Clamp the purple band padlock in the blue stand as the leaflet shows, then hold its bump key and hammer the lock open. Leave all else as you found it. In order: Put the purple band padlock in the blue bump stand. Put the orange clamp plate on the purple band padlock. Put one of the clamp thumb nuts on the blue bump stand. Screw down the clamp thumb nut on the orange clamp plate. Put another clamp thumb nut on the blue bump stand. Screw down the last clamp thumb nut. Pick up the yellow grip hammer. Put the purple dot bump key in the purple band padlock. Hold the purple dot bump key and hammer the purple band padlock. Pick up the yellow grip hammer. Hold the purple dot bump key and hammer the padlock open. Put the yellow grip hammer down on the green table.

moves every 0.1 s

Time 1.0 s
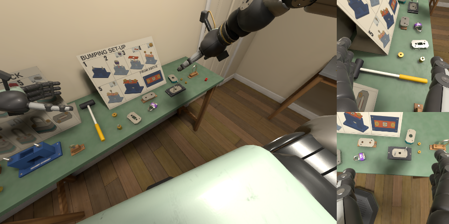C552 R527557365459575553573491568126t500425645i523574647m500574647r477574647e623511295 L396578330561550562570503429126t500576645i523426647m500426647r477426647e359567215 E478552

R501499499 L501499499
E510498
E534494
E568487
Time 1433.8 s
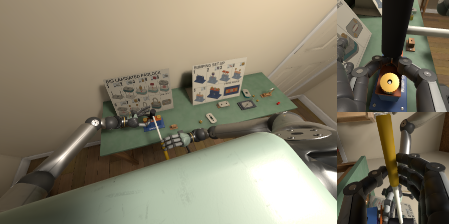C558 R497656292407486466512401507012t500484645i523511644m500514647r477517648e614598297 L472661337588535530531503405000t500507644i523422645m500493645r477422646e388612245 E484558

R508475497508502502500i500490497r500485494e515482500
R504423491524505507500i500494498r500481492e535453499
R500430491521505507500i500489496r500487495e528460498
R494492497502500501500i500487494r500490496
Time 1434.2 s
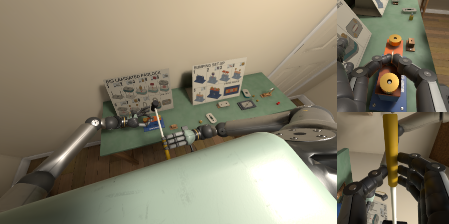C558 R498634289406487468519403484011t500484645i523515646m500514647r477513647e623586297 L472661337588535531531503405000t500506644i523422645m500493646r477422646e388612246 E484558

R490533503490497497500
R492527503492498497500
hold
R500500498500500500500
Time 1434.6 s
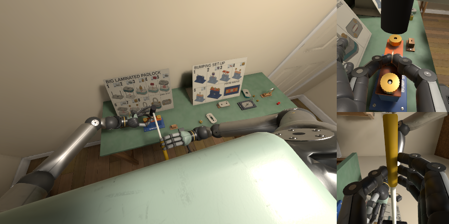C558 R495643290406487467516401494011t500484645i523515646m500513647r477512647e618592298 L473661337589535530531503405000t500507644i523422645m500493646r477422646e389612245 E484558

hold
hold
R500479495508501502500
R497458491516501504500
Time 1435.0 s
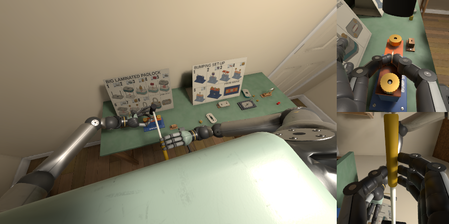C558 R495637289406487467518403487011t500484645i523515646m500513647r477512647e620590297 L472661337589535530531503405000t500507644i523422645m500493646r477422646e389612245 E484558

R486445491519502506500
R476446492518503506500
R482478494507501503500
R498519499494499498500
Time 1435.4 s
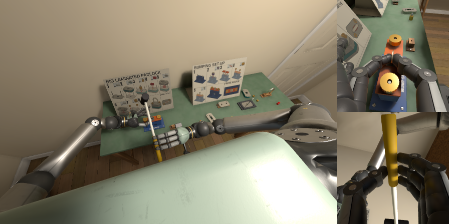C558 R489624287406488467522407471011t500484645i523514645m500513647r477513647e622585299 L473661337589535530531503405000t500507644i523422645m500493646r477422646e389612246 E484558

R512557506482496494500t500524488i500489496r500488495
R520579511475495492500e478530501
R523591513472494490500
R519554509484496494500
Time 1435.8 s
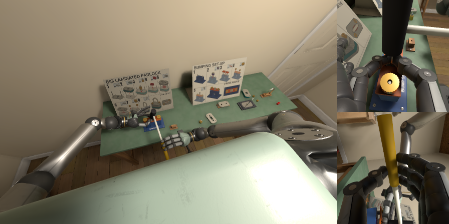C558 R497657292408487464512401507012t500484645i523511645m500514647r477517648e613597298 L472661337588535530531503405000t500507644i523422645m500493646r477422646e388612245 E484558

R513484499505501501500
R508428492522505507500i500495498r500480492
R504422491524505507500i500491497r500485494
R492479495506501502500i500487495r500489496
